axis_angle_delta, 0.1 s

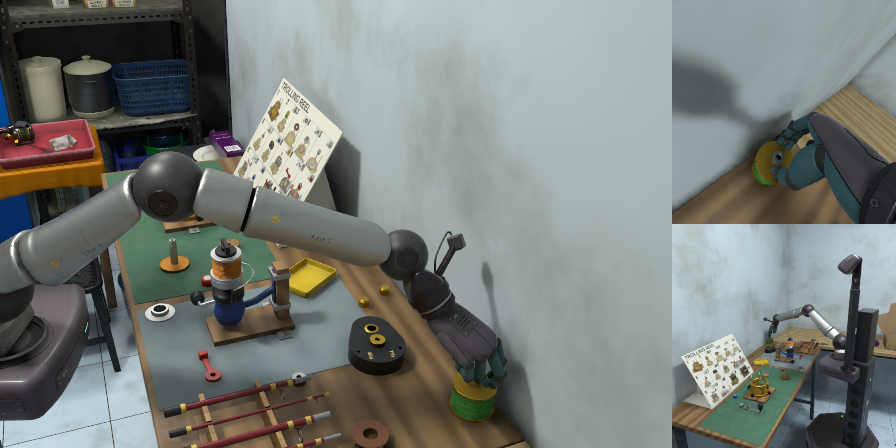R 818 -82 77, 18 18 -97, 71 -70 0, 30, tips 15 24 124, 24 69 126, 6 70 125, -10 40 66, -21 39 60. Base. Camera 532 -902 794, 6 87 -48, 100 -5 3

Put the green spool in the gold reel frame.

position: -0.1 0.0 -1.4; rotation: 0.96 0.28 -0.04 0.4; gripper: 2.0; thumb: 0.0 0.4 0.0; index: 0.0 -0.6 0.0; middle: 0.0 -0.4 0.0; ring: 0.0 0.0 -0.1; little: 0.0 0.0 0.0
base: 0.0 0.0 0.0
